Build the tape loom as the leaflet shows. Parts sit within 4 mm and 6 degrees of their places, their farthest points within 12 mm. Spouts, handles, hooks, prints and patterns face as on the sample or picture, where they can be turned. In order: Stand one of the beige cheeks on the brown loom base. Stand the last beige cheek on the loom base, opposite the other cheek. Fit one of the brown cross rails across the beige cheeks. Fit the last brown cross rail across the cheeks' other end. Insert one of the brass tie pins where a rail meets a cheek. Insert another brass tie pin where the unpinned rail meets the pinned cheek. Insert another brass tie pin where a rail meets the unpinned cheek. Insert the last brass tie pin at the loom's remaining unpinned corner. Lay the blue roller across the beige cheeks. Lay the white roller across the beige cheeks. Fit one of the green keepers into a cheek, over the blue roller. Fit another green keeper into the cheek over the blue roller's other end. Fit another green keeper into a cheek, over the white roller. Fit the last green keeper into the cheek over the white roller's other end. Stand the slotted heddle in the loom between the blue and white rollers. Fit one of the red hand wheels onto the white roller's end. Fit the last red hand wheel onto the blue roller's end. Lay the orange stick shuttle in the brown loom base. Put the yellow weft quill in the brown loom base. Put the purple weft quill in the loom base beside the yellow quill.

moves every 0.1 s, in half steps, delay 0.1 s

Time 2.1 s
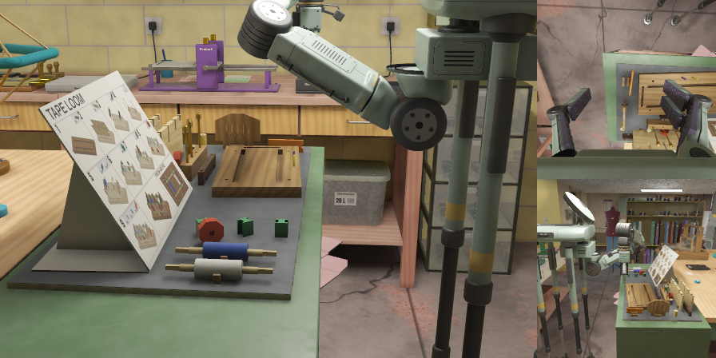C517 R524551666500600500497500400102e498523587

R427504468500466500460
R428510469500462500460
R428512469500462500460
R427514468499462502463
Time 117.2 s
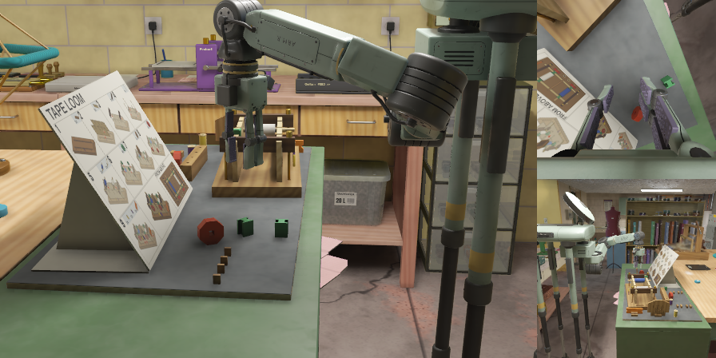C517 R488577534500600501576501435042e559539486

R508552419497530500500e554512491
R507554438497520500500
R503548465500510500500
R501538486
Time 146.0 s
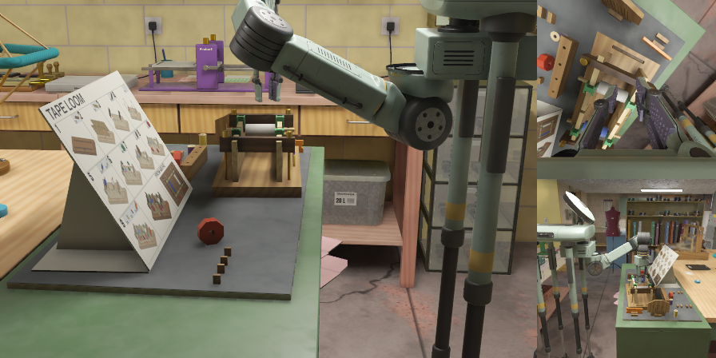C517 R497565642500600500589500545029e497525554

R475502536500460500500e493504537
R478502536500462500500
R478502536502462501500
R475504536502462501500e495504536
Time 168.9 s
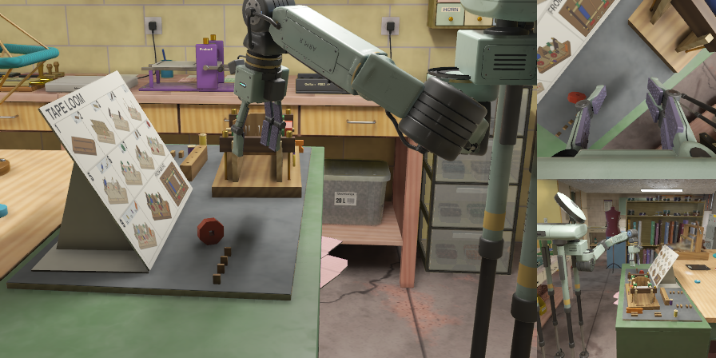C517 R492572536488598518577498563065e562546472

R452522407505532506500e511538488
R452526410505532506500e509514494
R456530412504530505500e508512496
R461534421501522506500
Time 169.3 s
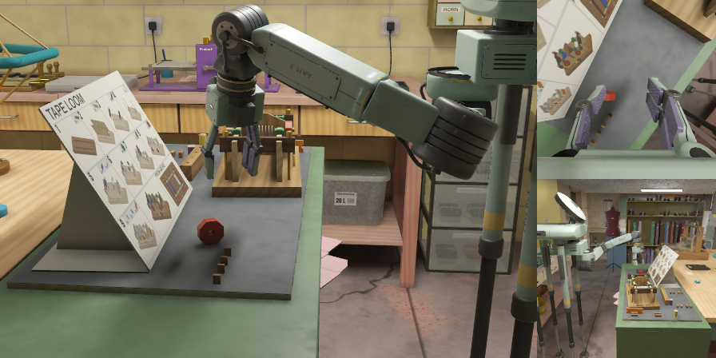C517 R482577516490596526590498543065e566552469

R469540442502514504500
R479538464
R490534483
R496524495
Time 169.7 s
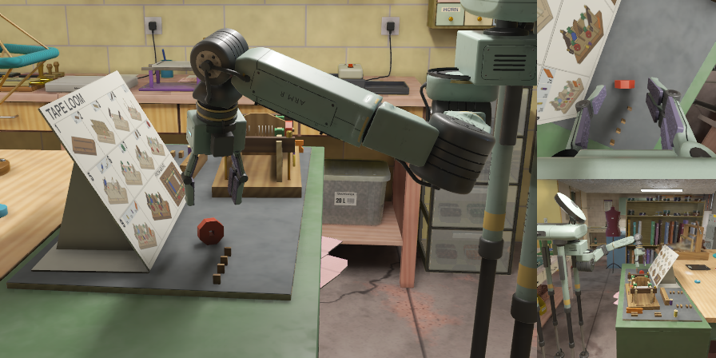C517 R477585505490595529594499535065e565557468

R498514499
R499506502
hold
hold
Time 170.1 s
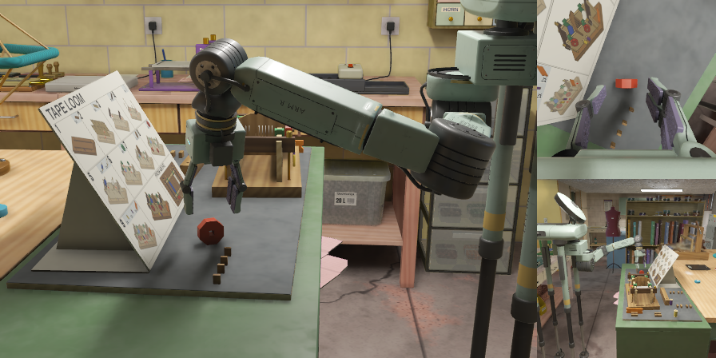C517 R476588504490595528594500535065e566559468

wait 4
R500502500
hold
hold
hold
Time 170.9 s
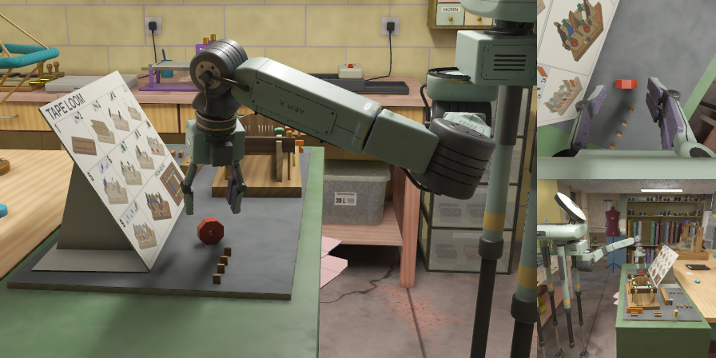C517 R476588504490595528594500535065e566559468

R500508500
R500520500
R500532500
R500538500
R500538500
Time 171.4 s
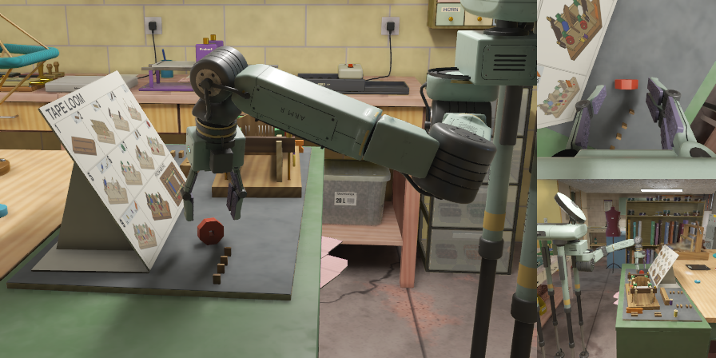C517 R476592504490595528594500535065e566561468

R500534500
R500526500
R500516500
R500508500
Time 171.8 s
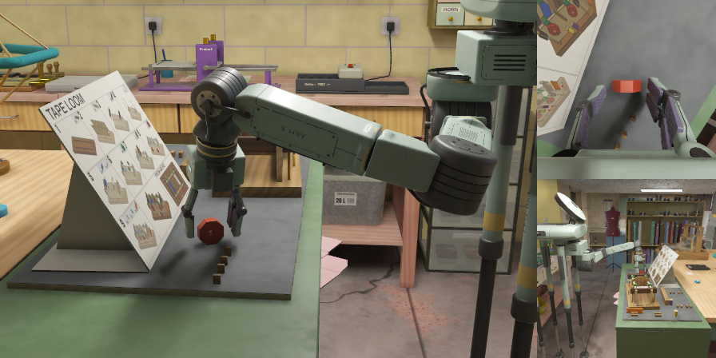C517 R476599505490595528594500535065e567565467

hold
hold
R500500500499500502468
hold
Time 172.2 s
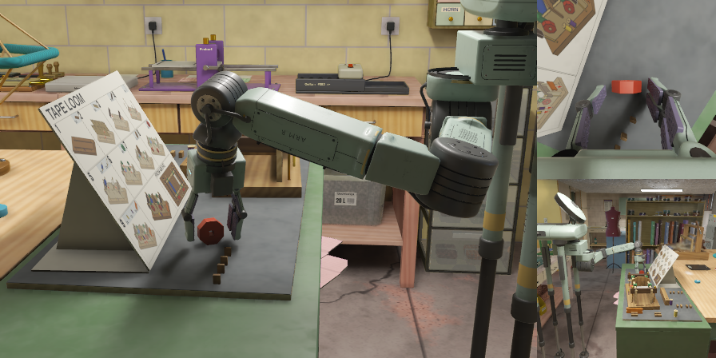C517 R476600505490595528594500535065e567566467

hold
hold
hold
hold
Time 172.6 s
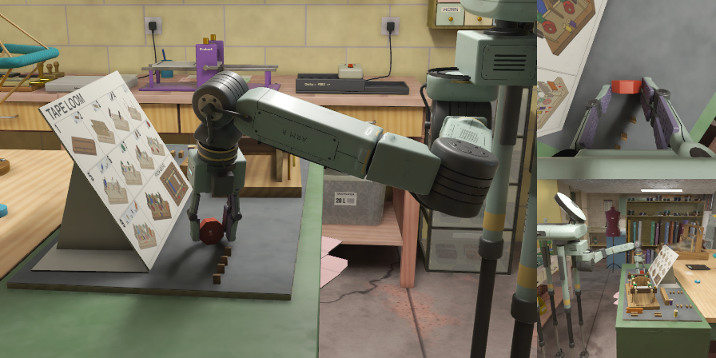C517 R476600505489596528594501535043e568566467

hold
hold
hold
hold
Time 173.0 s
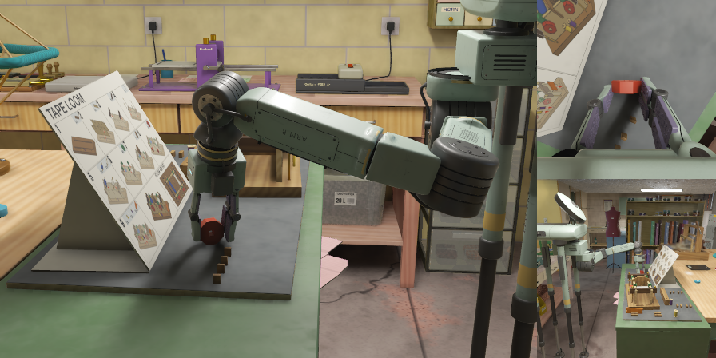C517 R476600505489596528594501535042e568566467

R500496500
R500486500
R502470501
R508450513500498500500
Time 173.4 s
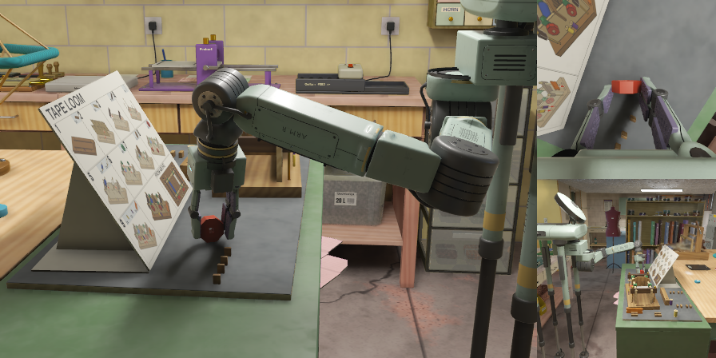C517 R476598505489596527594501535042e567565467

R516436532500492500500
R528436556498482499500
R538440576500474500500
R546448586500468500500
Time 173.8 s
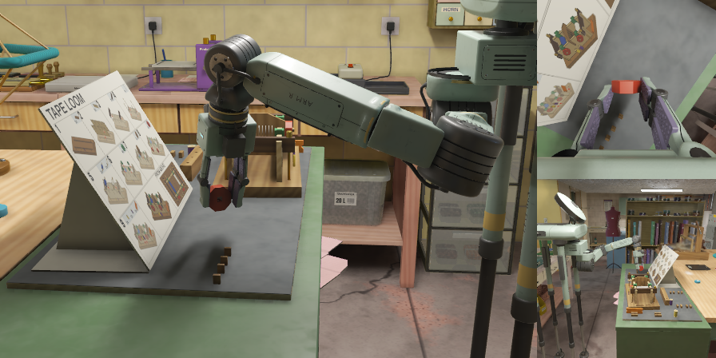C517 R481585513487596525590501544042e568558468

R548454590501466498500
R548458593501464498500
R546460592502464501500
R550458594502464501500
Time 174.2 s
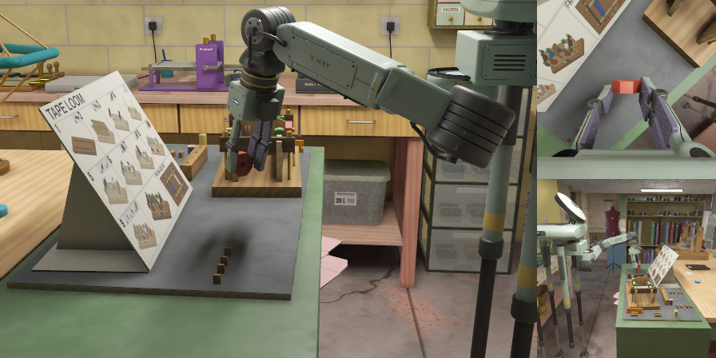C517 R490576532481596521576501565042e571548468

R550458594500464500500
R547460595501464498500
R548462596501464498500e462450531
R548464596502466501500e432480531
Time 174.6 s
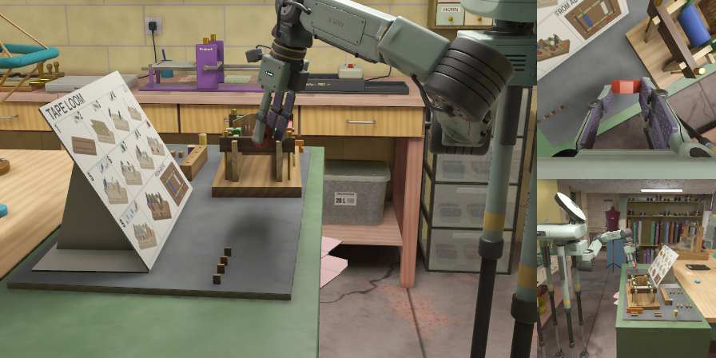C517 R501567552475596514556502583042e570532474

R548468596502464501500e413486540
R550476597500464500500e409474555
R552486598500464500500e413462570
R548502593500466500500e411472576
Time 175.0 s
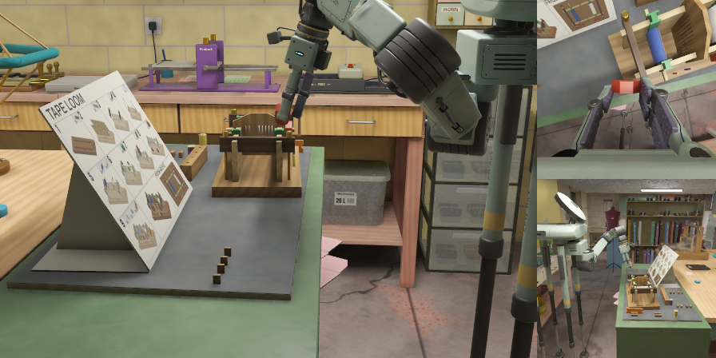C517 R511561573471596507532503595042e554527482

R544518585501466498500e407486581
R535538571501470498500e423494573
R530552557500474500500e435502564
R521566538500480500500e445518547
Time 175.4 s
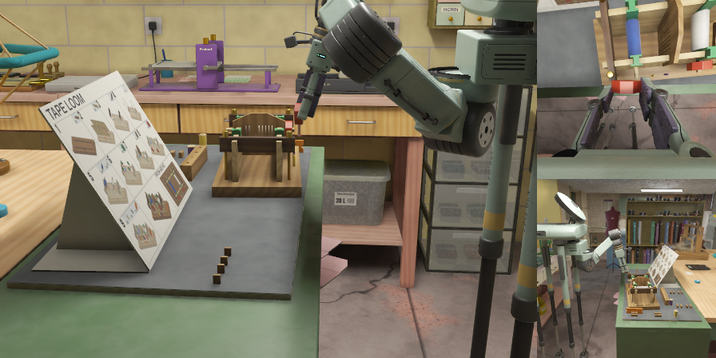C517 R520566590471596500510504599042e536522499

R513572522502488501500e452536531
R506562512503494500500e457548518
R502544504e474538508
R500528500e489522502
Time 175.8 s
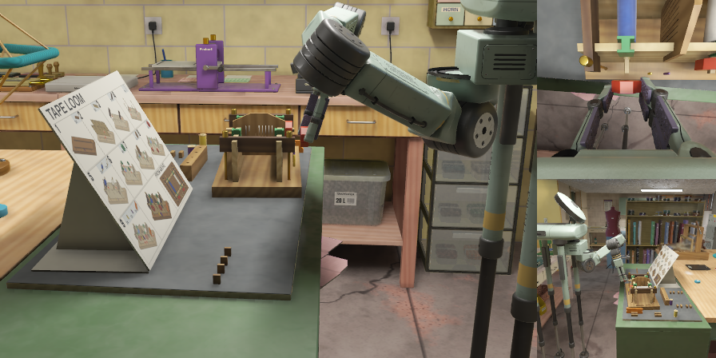C517 R522579594471596498502503600042e526528507

R500514500
R500506500
R500502500
hold
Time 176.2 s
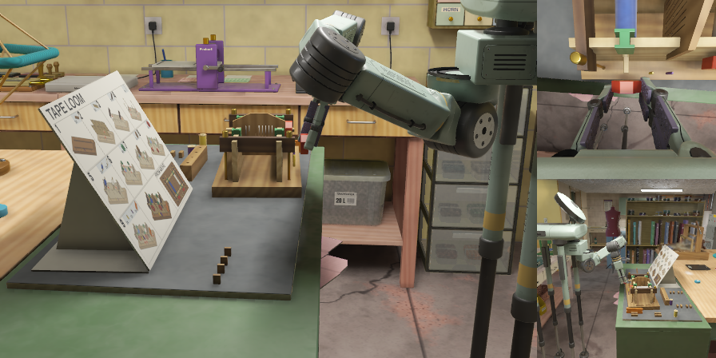C517 R523583594471596498502503600042e524531507

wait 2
R496500499494500501500
R491500498492500501500
R490500500
R489500502
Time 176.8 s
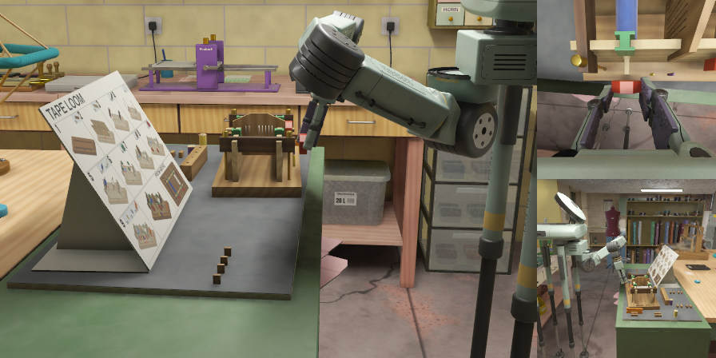C517 R522583594470595495502506600042e524530508

R487500500500500500500
R486500499
R484500501503500500500
R483500500507500500500
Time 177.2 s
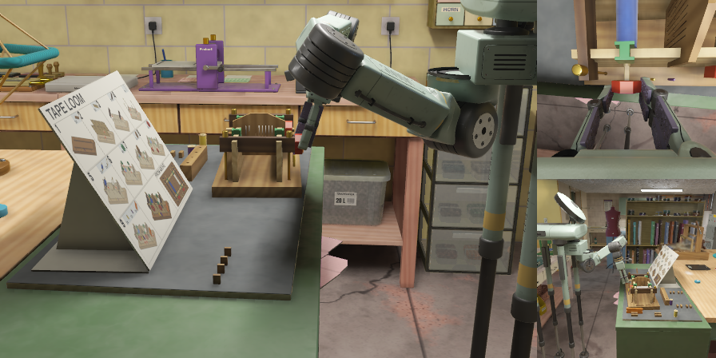C517 R519583594471595494502507600042e524530508

R478500499512500501500
R476500499513500500500
R477500500
R483500500504498501500
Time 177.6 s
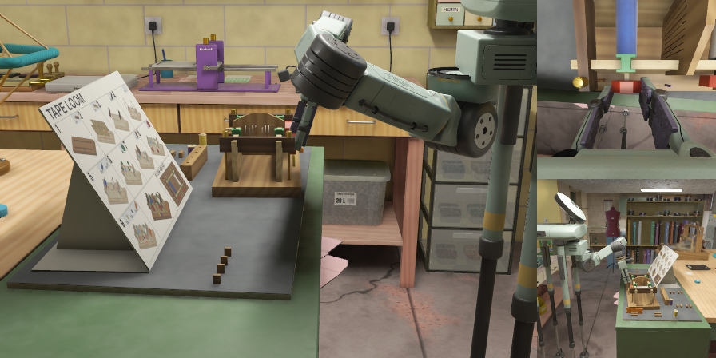C517 R515583594471596501502500600042e524534504

R493500500
R503500500
R504500501
hold
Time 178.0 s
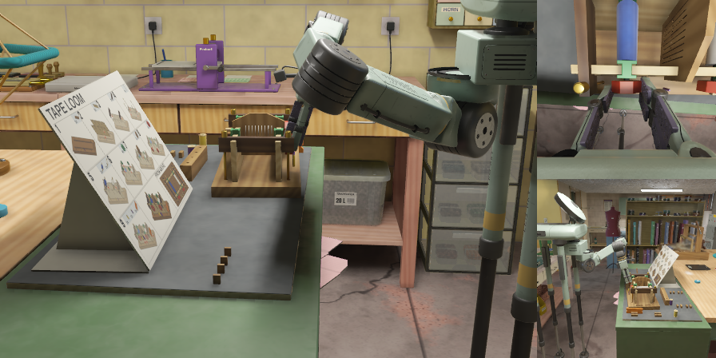C517 R514583594471596502501498600042e525535503

hold
hold
R500500500500500500513
R500498500
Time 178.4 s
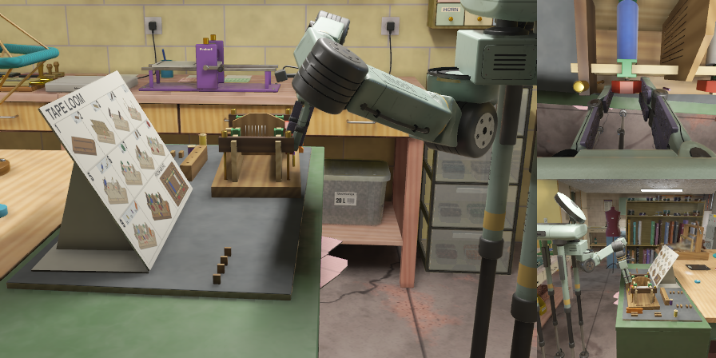C517 R514583594471596502501498600042e525535503

R500486500
R500472500
R500452500
R499438504
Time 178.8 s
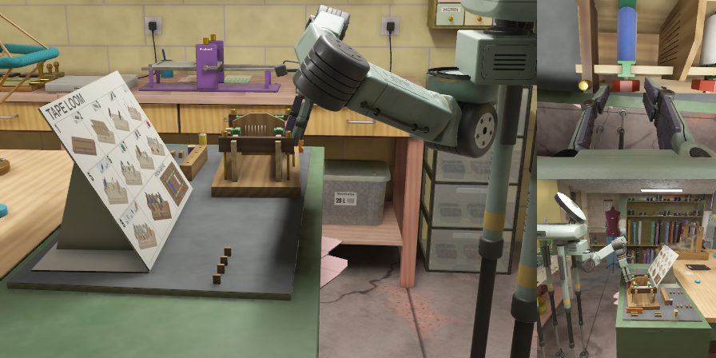C517 R514579594471596502501498600055e525534503

R499436529498500499500e491468536
R498448556498502496500
R495462581499504492500
R493472600498506489460
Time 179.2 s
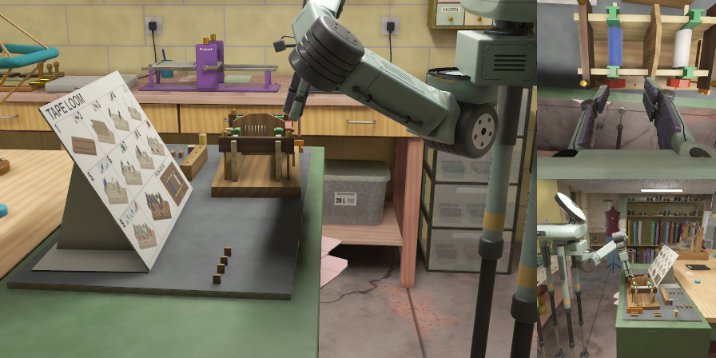C517 R514566602473596502502499600055e524527510

R496482606498506489460
R494486612498506489460e457500618
R494490612500504490461e455524621
R493498610500504490500e468520616
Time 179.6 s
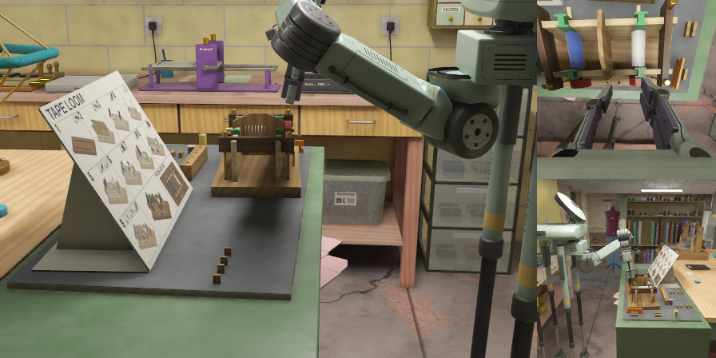C517 R512562625482598501506500600041e516522533

R494506608498506489500e483512610
R496516606500506490500
R494534598500506490500
R494552585500506490500
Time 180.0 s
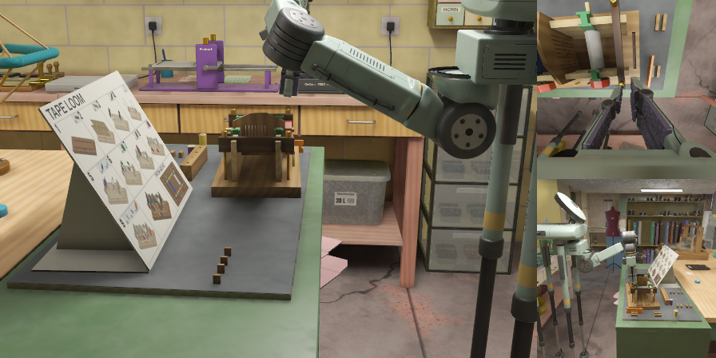C517 R511564648490600500509501600013e512526558

R496572569500506490500
R497586555500504490500
R497588535502502491500
R498582519502502494500
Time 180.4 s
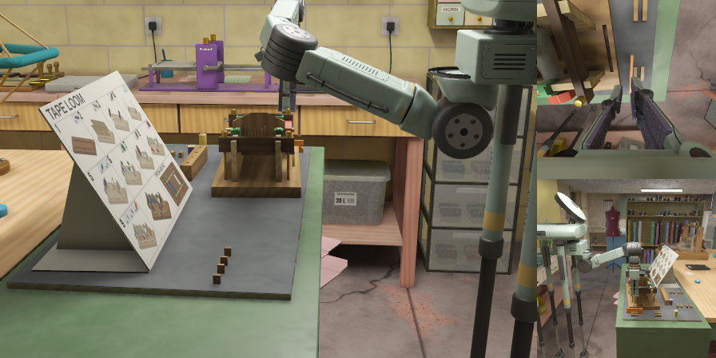C517 R511579661498600499513501599013e510533572

R498564506501502498500e492522497
R499546502
R500526500
R500516500
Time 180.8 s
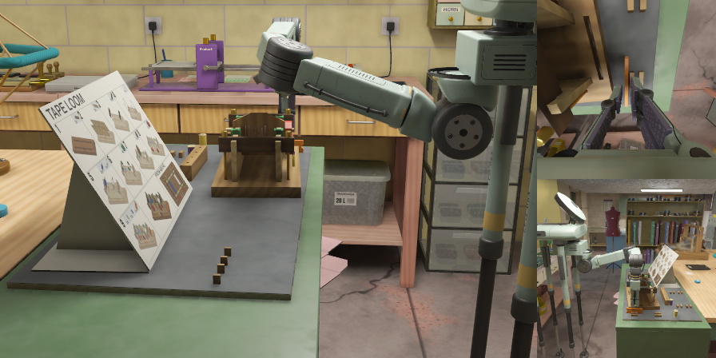C517 R510591663500600499514501599013e508539573

hold
hold
hold
R500508500
R500518500
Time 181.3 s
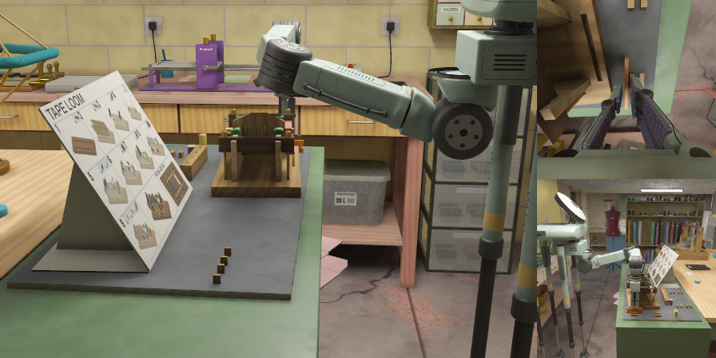C517 R510593663500600500514500599013e508540573

R500524500
R500524500
R501522498
R501516498
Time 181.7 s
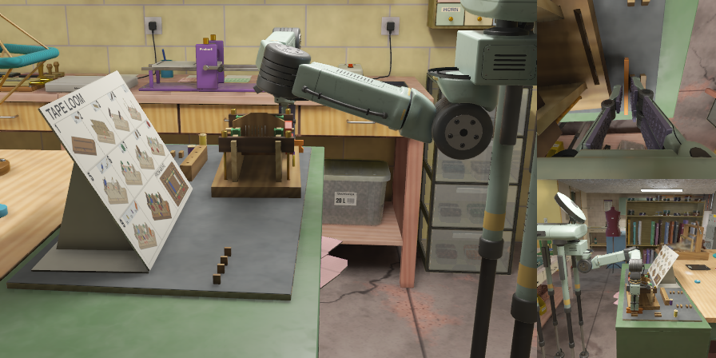C517 R510597663500600500514500599013e507542573

R500506500
hold
R500500500501500498487
R500500500
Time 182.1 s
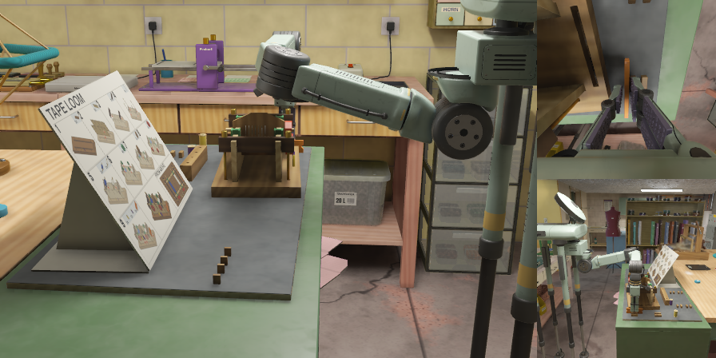C517 R510599663500600500514500599013e507543573

hold
hold
hold
hold
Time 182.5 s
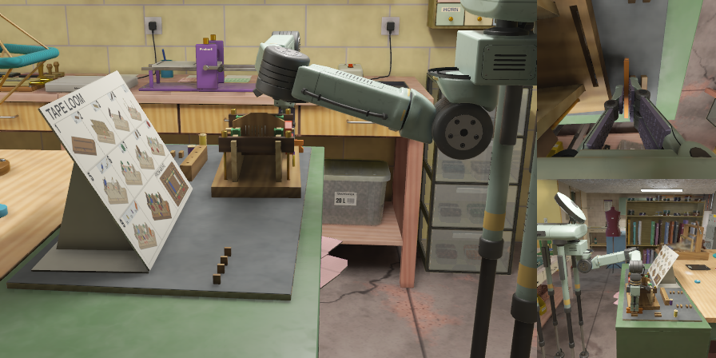C517 R510599663500600500514500599006e507543573

hold
hold
R500498500
R500486500
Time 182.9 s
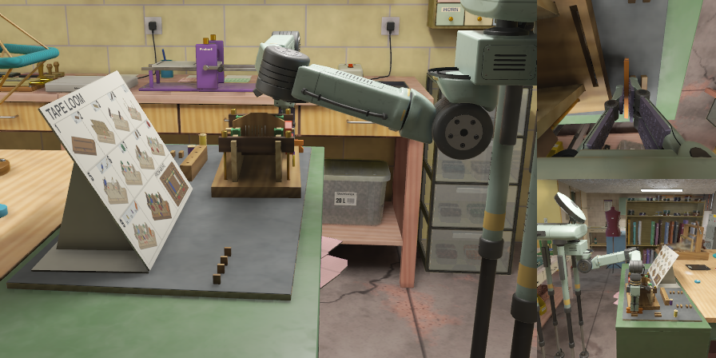C517 R510599663500600500514500599005e507543573

R498470499
R490448493497496500500
R476434485494492501500
R456438472494490501500
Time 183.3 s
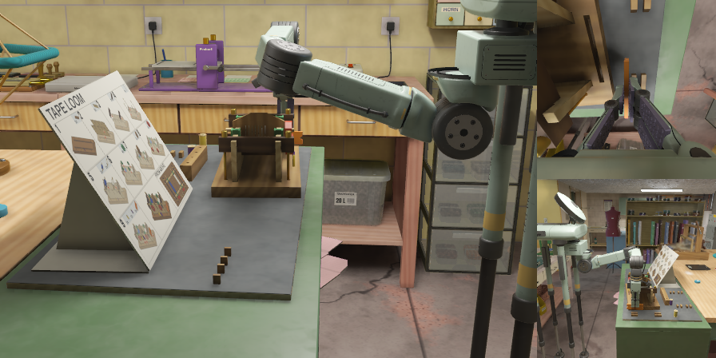C517 R509591662500600499512501599005e508540573

R440456460492488501500
R439484457493488500500
R451508466494490501500
R470528480
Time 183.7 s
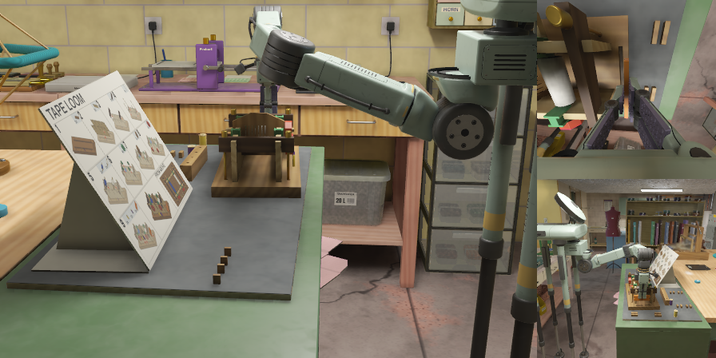C517 R498584654501600495504505600005e509536569

R488534493499498502500
R496528499
R498516499
hold
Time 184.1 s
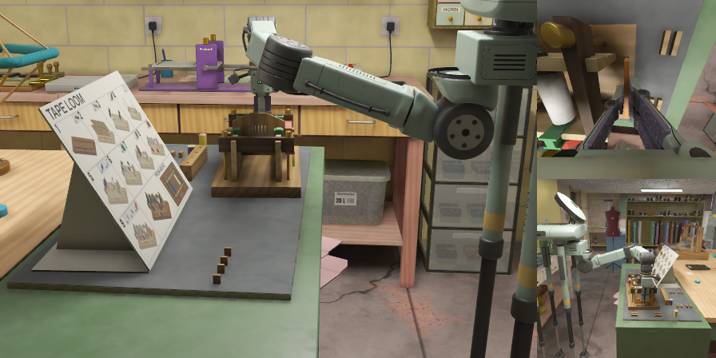C517 R495590653500600493502507600005e508538568

R502502501
hold
hold
hold
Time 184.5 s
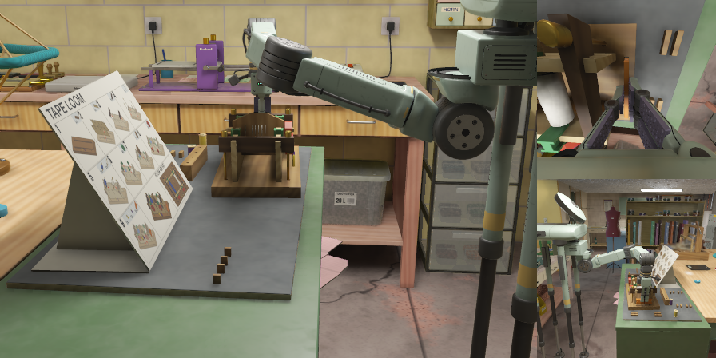C517 R495590653500600494502506600005e507538567

R500504500
R500508500498498499500
R498512499
R500512500
R500512500
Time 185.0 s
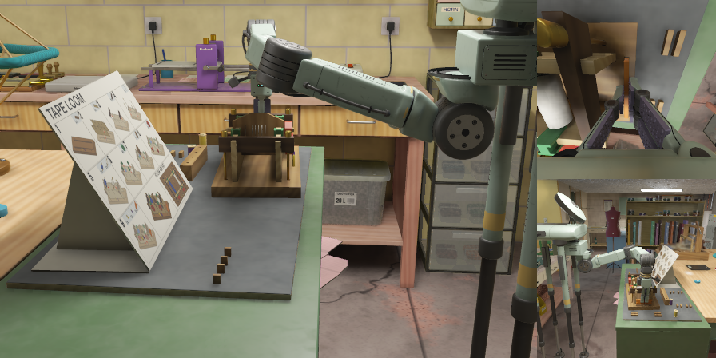C517 R495592653500600493501507600005e507539568

R500512500
R498514499
R498516499
R501514498
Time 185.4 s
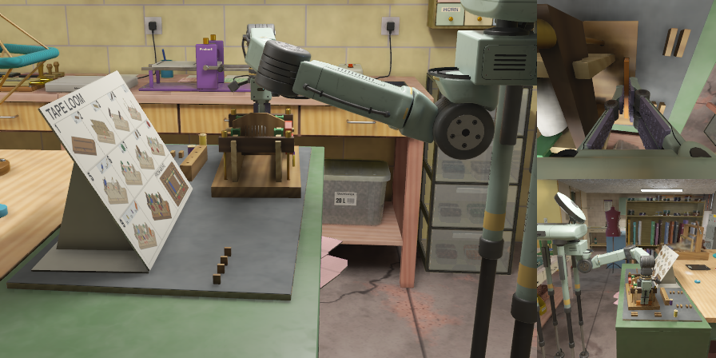C517 R495594652501600493502507600005e507540568

R501510498
R500506500
hold
hold
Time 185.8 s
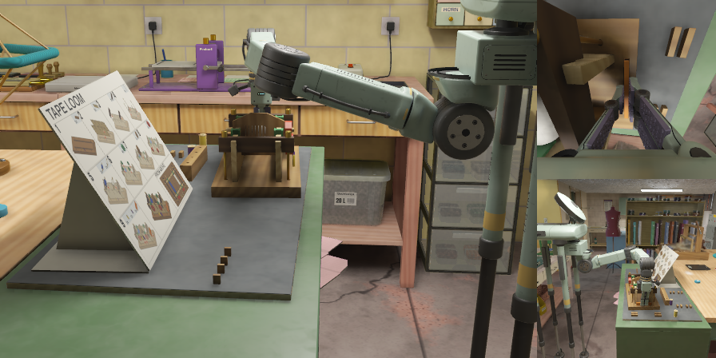C517 R495596652500600493501507600005e507541567

R500502500500500500510
R500498500500500500508
R500488500
R500472503
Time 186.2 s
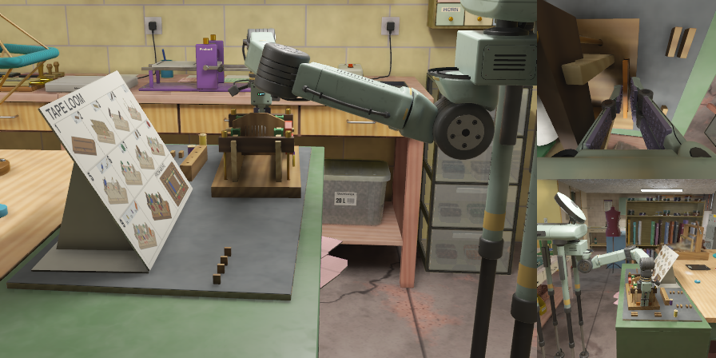C517 R495596652500600493501507600014e507541567

R494460511500498503500
R484452525501498508500
R466458549501496518500
R447470571502492527500
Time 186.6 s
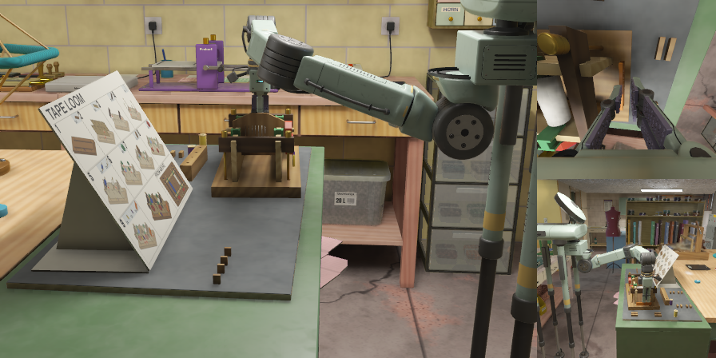C517 R492588656496600494500506600014e508538570

R428484576503490532500
R414490568504490535529
R403496553504492535500
R398500536504492535500
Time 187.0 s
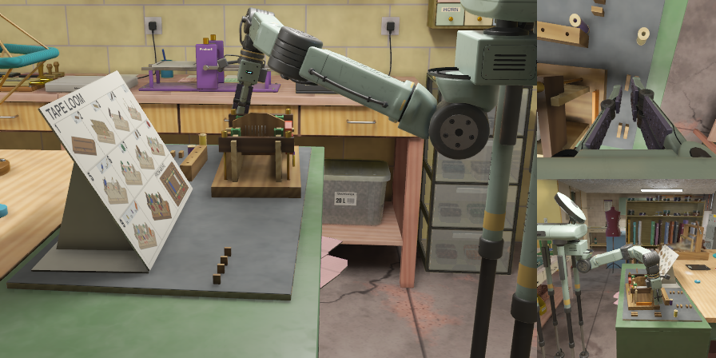C517 R477584671475597494492504600015e514535585

R406506520503494530500
R420510510503494522500
R444516505502496514500
R464522501
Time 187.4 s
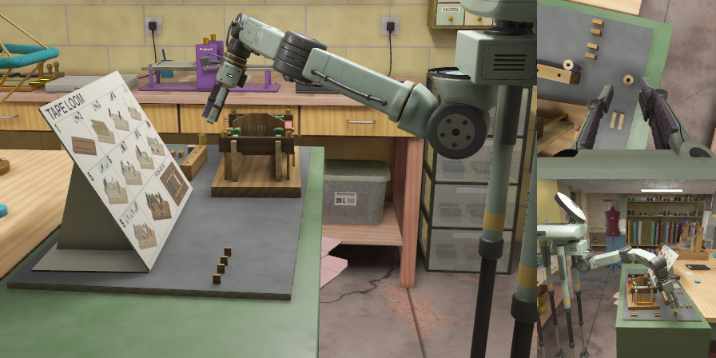C517 R459585675459591494487501599043e516538594

R484520501
R494514501
hold
hold
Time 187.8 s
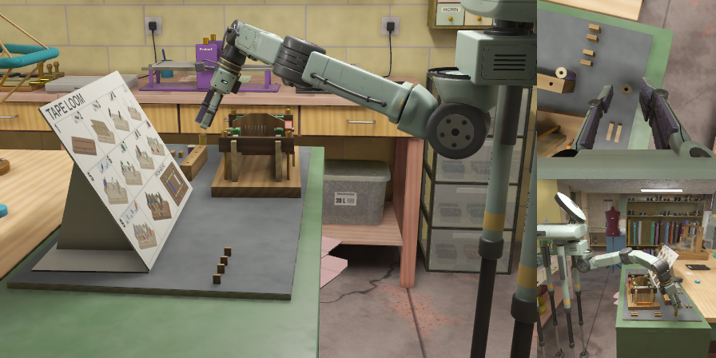C517 R456589675457590494487500599043e516540595

hold
R500512500
R500526497500502500500
R500538497
R498540499
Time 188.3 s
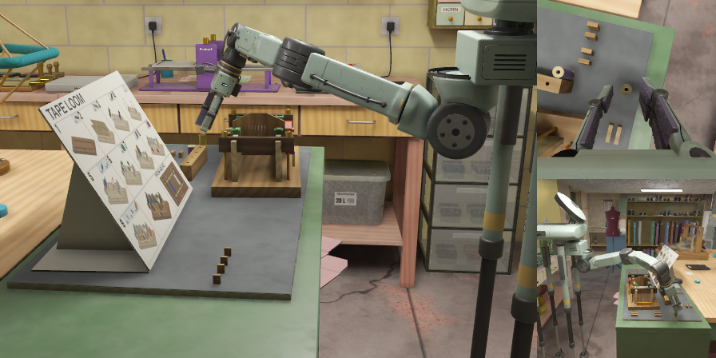C517 R456592675457590494487500599043e515541594

R499534502
R500522500
R500510500
hold
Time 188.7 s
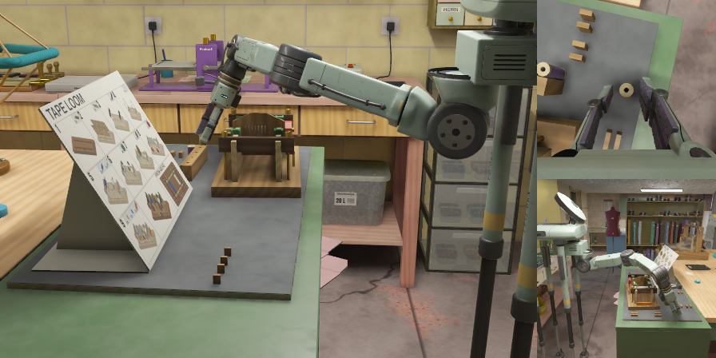C517 R456598675457590494487500599043e514544593

hold
R502498501500500500468
hold
R500500500
